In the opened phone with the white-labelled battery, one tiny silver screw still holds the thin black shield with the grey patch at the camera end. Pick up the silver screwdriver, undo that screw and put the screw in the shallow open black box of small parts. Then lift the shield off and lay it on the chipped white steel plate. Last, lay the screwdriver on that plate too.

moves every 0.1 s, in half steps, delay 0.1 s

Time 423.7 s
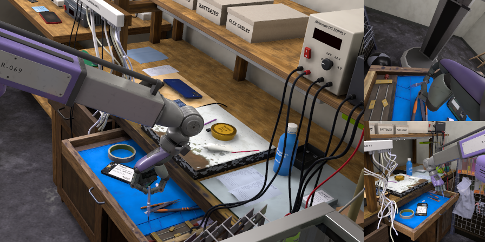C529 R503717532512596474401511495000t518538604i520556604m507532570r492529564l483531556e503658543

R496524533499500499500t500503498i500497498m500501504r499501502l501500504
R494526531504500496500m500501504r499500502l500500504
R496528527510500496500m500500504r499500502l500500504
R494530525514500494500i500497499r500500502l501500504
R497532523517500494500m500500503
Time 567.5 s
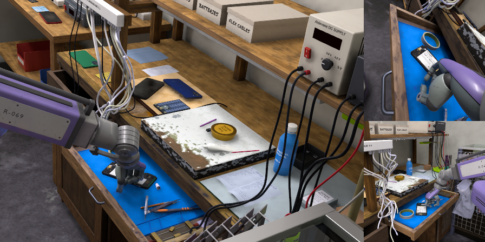C529 R483734557494599484517516597000t518534604i519562604m507536587r492532578l482532570e463670531

hold
hold
R499502499
R499506499
R500508500
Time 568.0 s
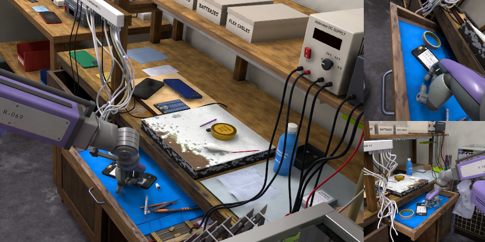C529 R483736557494599484517516597000t518534604i519562604m507536587r492532578l482532570e463671531

R499508499
R499506499
Ri499502502
Ri499502503
Ri499503503
Ri499503504
Rt500503500i500499502
Rt500505500i500497501
hold
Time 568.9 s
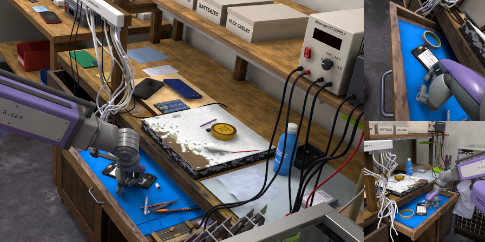C529 R483736558494599485517516597000t518535604i519559603m507536587r492532578l482532570e464672531

Rt500504500i501497500
Ri501497500
Ri500497500
Rt500502500i500497500
Rt500502500
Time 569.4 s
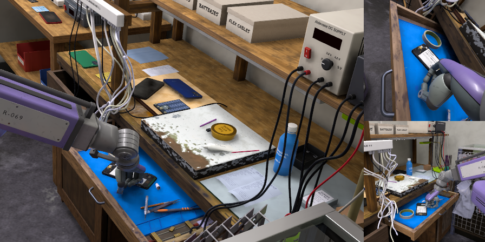C529 R483737558494599485517516597000t518540603i520554602m507536587r492532578l482532570e463672531

Rt500503500
hold
Rt500499500i500499500
Rt501502498i501496498m500499497r500499497l501500498
R499498499m500498496r500499496l501500497
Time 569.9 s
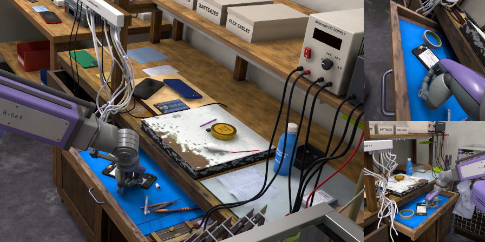C529 R483736558494599485517516597000t518541603i520553602m507536587r492532578l482532570e463672531

R499492499t500503499m500498496r500499496l501499496
R499486499t500503499m500498496r500499496l501499497
R499482499t500504498i500497498m500499496r500499496l501500497
R499480499t500505498m500499496r500499496l501500497
R499478499m500499496r500499496l501500497
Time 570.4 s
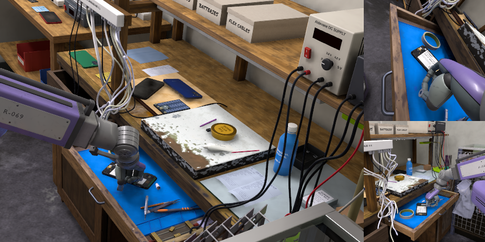C529 R483734558494599484517516597000t517541603i520551601m507534580r492530573l483531565e463670531

R499478499t501506497i501496497m500499496r500499496l501500497
R499480499t502507496i501495497m500499496r500499496l501500497
R501484499m500499496r500499496l501500497
Ri501495496m500499496r500499496l501500497
Rm500500496r500500496
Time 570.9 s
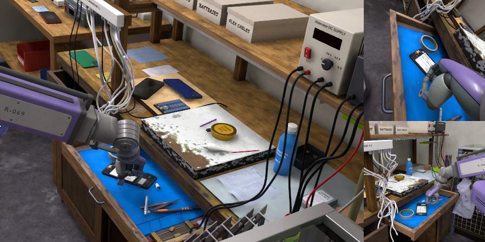C529 R483729558494599484517516597000t517541603i521551601m507532575r492529568l483531560e463666531

Rt501505497i500496498m500500496r500500496l500500497
R499498499t501501500i500501500
Rm500500501r499501499l500500502
Rt500500499m500501504r499501502l501500505
Rm500501506r499501504l501500506
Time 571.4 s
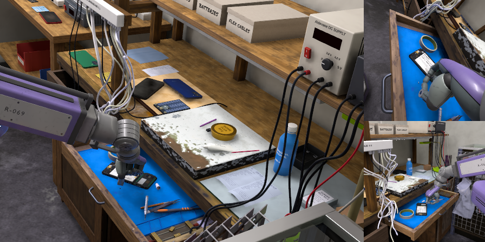C529 R483729558494599484517516597000t517541604i520552602m507532571r492529565l483531557e463666531

R497500500503486500500m500501505l500500502
R497500503504460499500t500498500i499504501m500501507r500500503l500500502
R496502504507436499500t501494502i499508503m499502508r500501507l500501509
R496502507507426499500t500493502i498509503m499503508
R496502504506424500500t500495501m500502506r499502506
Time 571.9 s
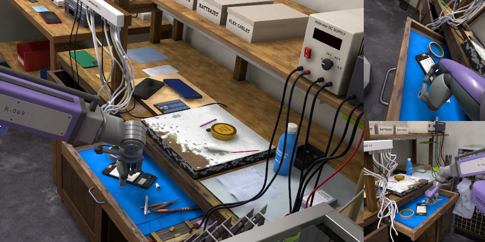C529 R483730558499599487487513598000t517537604i519558603m506534582r492530573l483531565e467667531

R497500503504424501500r499501503
R499502501501426501500t500500499l500501502
R499502501501426501500i500501500
R497504500500426500500
R497504500500426500500
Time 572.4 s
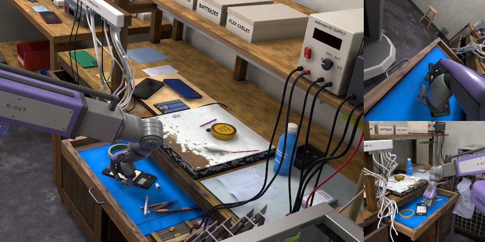C529 R483731560507599491429511570000t517534604i518562605m507536586r491531578l482532570e478669538

R496504499500426500500
R496506499499426501500
R496508499499428501500
R497508500500428500500
R497508500500444500500
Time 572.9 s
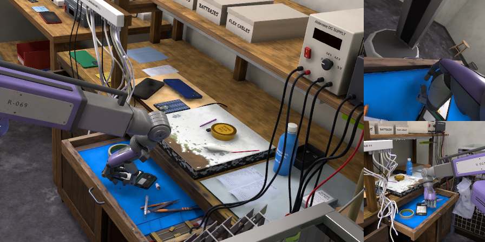C529 R482732560510599497401511513000t517534604i518562605m507536586r491531578l482532570e483671551

R497512500500470500500
R499514499500490500500
hold
hold
hold
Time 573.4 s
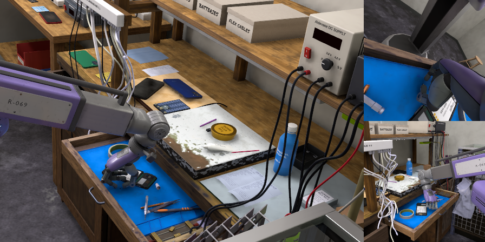C529 R482735560511599499401511493000t517534604i518562605m507536586r491531578l482532570e482674556

R499500499
R499504499
R499508499
R499508499
R499508499
hold
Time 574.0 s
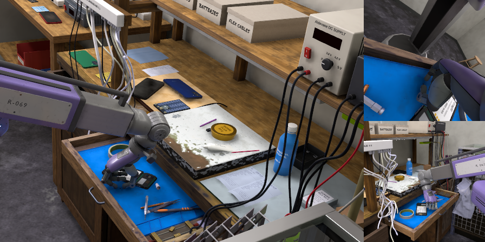C529 R482736560510600499401510493000t517534604i518561604m507536586r491531578l482532570e483674556

R499506499500500497500
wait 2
Rt500503500i500499501
Rt500505500i500497500
hold
Ri500497500
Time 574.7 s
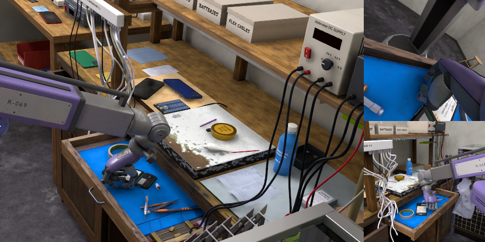C529 R481736560510600498401509493000t517537604i519559603m507536586r491531578l482532570e483675556

Rt500502500i500497500
hold
Rt500502500i500497500
Rt500502500i500497500
Rt500502500i500497500
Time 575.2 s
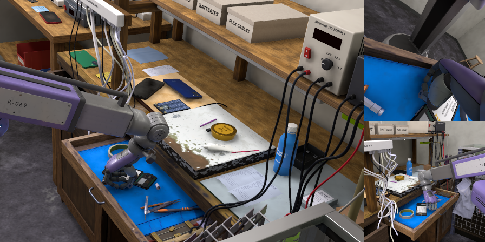C529 R481736560511599499401511493000t517540604i519555602m507536586r491531578l482532570e482675556

Rt500502500
Rt500503501
hold
Rt501500499i501498499r500500499
R499502499t501501498i501496498m500499497r500499496l501500498
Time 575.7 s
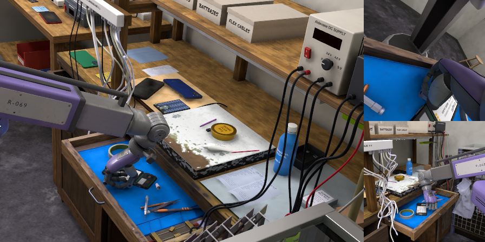C529 R482736560511599499401511493000t517541604i520553602m507536586r491531578l482532570e482675556

R499500499m500498496l501499497
R500492497t501503499m500498496r500499496l501499496
R500486497t501504498i500497498m500498496r500499496l501500497
R499480499t501505498i501496498m500499496r500499496l501500497
R500478500t501505497i501496497m500499496r500499496l501500497
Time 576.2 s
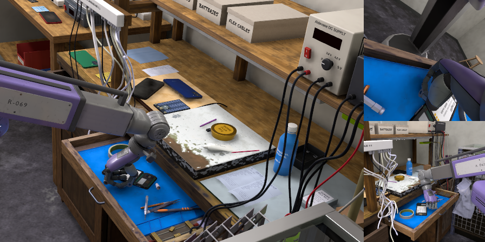C529 R482735560511599499401511493000t518542602i520551601m507534581r491530574l482531565e482674556

R500480500t501505497i501496497m500499496r500499496l501500496
R499480499t501506497i500495497m500499496r500499496
R499480499t501507497i499495497m500499496r500499496l501500497
R499482499t501507496m500499496r500499496l501500497
Ri501494496m500500496r500500496l501500497
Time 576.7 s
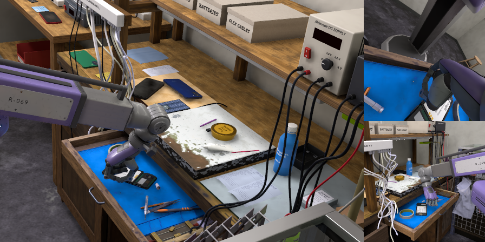C529 R482730560511599499401511493000t517542603i521551602m507532575r492529568l483531560e482670556

Rt501505497i500496497m500500496r500500496l501500497
Rt501500499i500500499r500500496
Rm500501501r500501499l501500502
R501500496500506500500i501501499m500501503r500501501l500500502
R504506482501532499500t501499500i500503500m500501506r500501504l500500505
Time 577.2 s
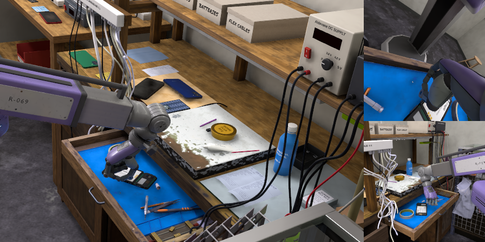C529 R482729560511599499401511493000t517540603i520552601m507532572r492529565l483531557e482669556

R507512468503560500500t500495501i499507502m500502509r500501506l501499507
R507520465503564500500t500493501i499509503m500503509l500500507
R507524473503552500500i498508503m499503509r500500506l499502510
R504520484501530499500m499502507r499500505
R501512493i499501500r499501503
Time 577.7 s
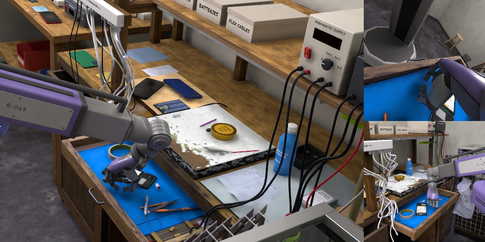C529 R483734554510599496407511535000t517534604i519562604m506536584r492530574l482531567e483672543

Rr499501502
Rr500501501
R504498499
R510498501
R513498501
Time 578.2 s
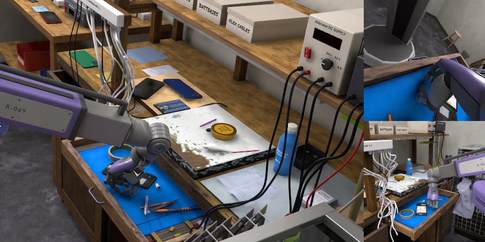C529 R484735553510599496408511537001t517534604i519562604m506536587r491531578l481532570e483673541

R513498501
R510492499
R506486500
R500476500
R497472500
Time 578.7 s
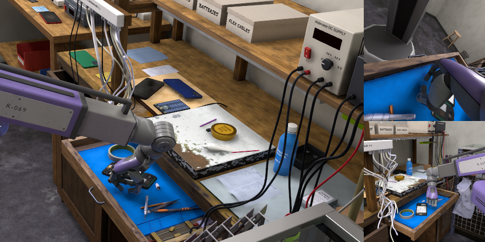C529 R487733554510599496408511537001t517534604i519562604m506536587r492531578l481532570e486672541

R497478497
hold
hold
hold
R489506503497520500500
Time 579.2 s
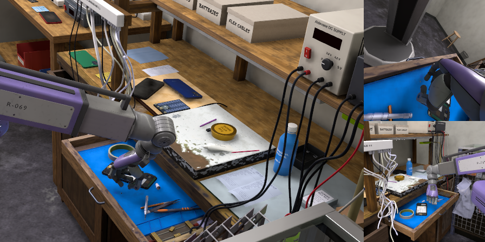C529 R487730554510599496408511537001t517534604i519562604m506536587r492531578l481532570e486669541

R479514504496536499500
R482518504497530500500
R492518500500512500500
R499516499
R499510499
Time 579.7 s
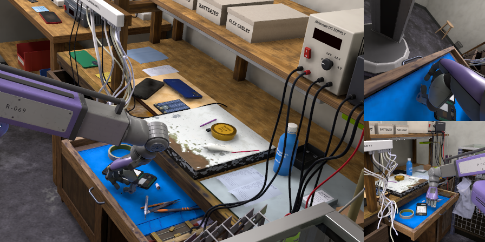C529 R484734554509599492416512552001t517534604i519562604m506536587r492531578l481532570e482672540

hold
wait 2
R499502499
R499504499
R499510499
R499512499
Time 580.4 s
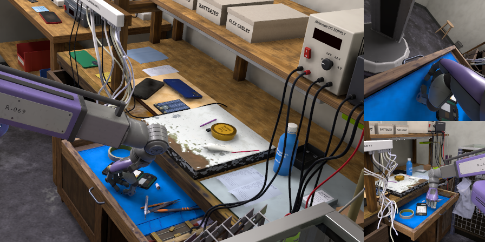C529 R484736554509599492416512552001t517534604i519562604m506536587r492531578l481532570e482673539

R499510499
R500508497i499502503
hold
Ri499503504
Ri499503505
Rt500503500i499500503
Rt500505500i500498502
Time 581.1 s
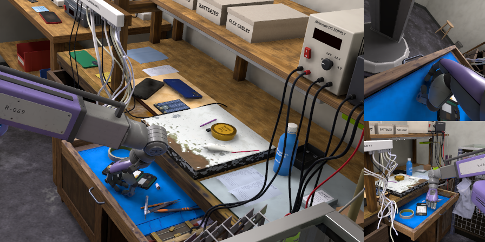C529 R483736555509599492416512552000t517534604i519560602m506536587r492531578l481532570e482674540

hold
Rt500504500
Ri500497501
hold
Rt500502500i500497501
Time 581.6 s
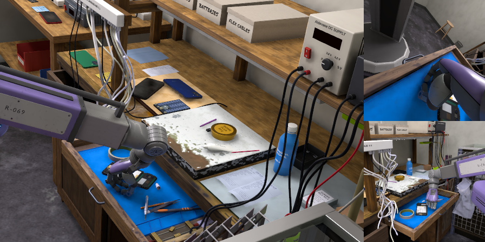C529 R483737554509599492416512552000t517539603i519557602m506536587r492531578l481532570e482674540

Rt500502501i500497501
Rt500502501i500497501
Rt500503501
hold
Ri500500501
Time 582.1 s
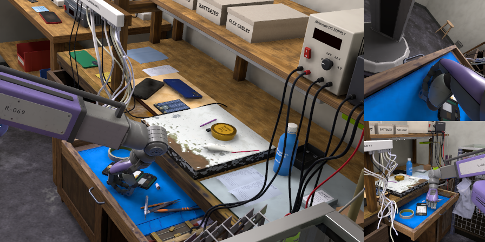C529 R483737554509599492416512552000t517541603i520553602m506536587r492531578l481532570e482674539

Rt501499500i500499500m500500499
Rt501502499i501497499m500499497r500500497l501500498
R499502499i501497498m501498496r500499496l502499496
R499494499m501498496r500499496
R499488499t501504499i500497498m500498496r500499496l501499496
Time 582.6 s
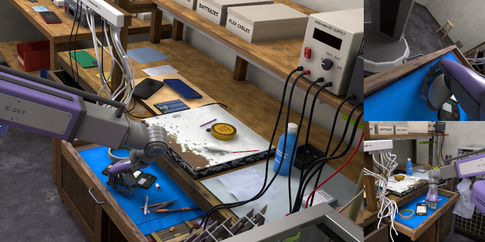C529 R483737554509599492416512552000t517541603i521552601m506535584r492531575l482532568e482674539

R499482499m500498496r500499496l501499496
R499478499i500497499m500499496r500499496
R500478500t501504498m500499496r500499496l501500497
R500478500i501496498m500499496r500499496l501500497
R500478497t501505497m500499496r500499496l501500497
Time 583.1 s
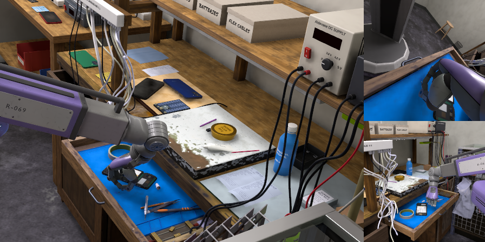C529 R483732554509599492416512552000t518541603i520551601m507533578r492529570l483531562e482671539

R499482499m500499496r500499496l501500497
R499490499m500500496r500500496l501500497
Rm500500497
Rm500500497r500500497
Rt500502499i499500499m500500497r500500497
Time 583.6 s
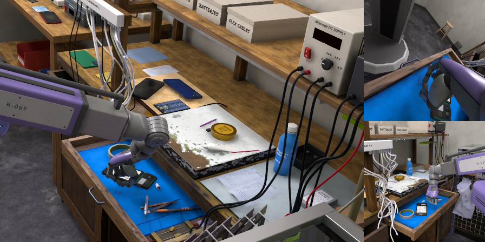C529 R483729554509599492416512552000t517541603i521551601m507532572r492528566l483530558e481668539

Rt500501499m500501501r499501499l500501502
Rm500501504r499501502l500501504
Rm500501506r499501503l500501505
Rm500501505r500501503l501500505
R497502500500492500500i500499500
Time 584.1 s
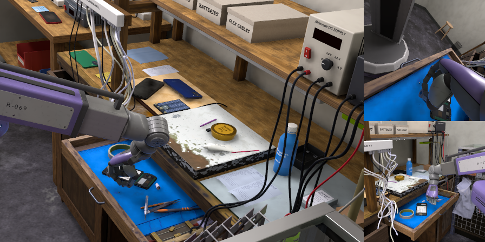C529 R483729554509599492416512552000t517541603i520552601m507533575r492529568l483531560e482668539

R490508501501472501500t500498500i499504501m500501503r500501503l501500504
R486514503501464501500t501494502i499508503m500503505r499501503l500501506
R489516503501474501500t500493502i498510503m500503505r499501503l500501505
R494516500m500501503r499501503
R499514499t500497500m500501503r500501503l500501502
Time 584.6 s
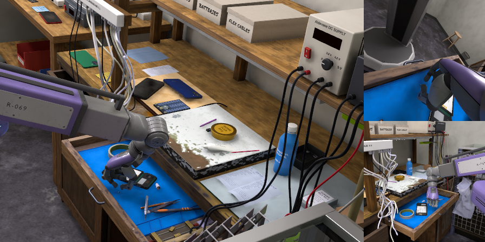C529 R481732555510599495407511535000t517535605i519560604m507536582r491531574l482531566e481671543

R499510499t500499499l500501502
R500508500m499501502r500500502l500501502
Rm499500502l500500502
R500502497l500500502
hold
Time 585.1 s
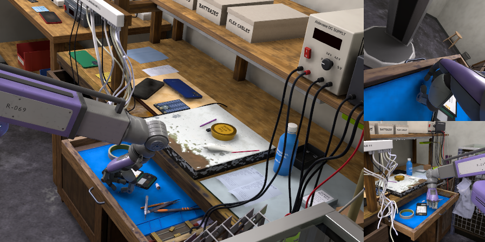C529 R482735555510599495407511535001t517533604i518562605m506537585r491532578l482532569e482673543

Rm500500501l500500502
Rm500500501
Rm500500501
R499500501m500500501
R499502501
R497506500
R499510499
R499510499
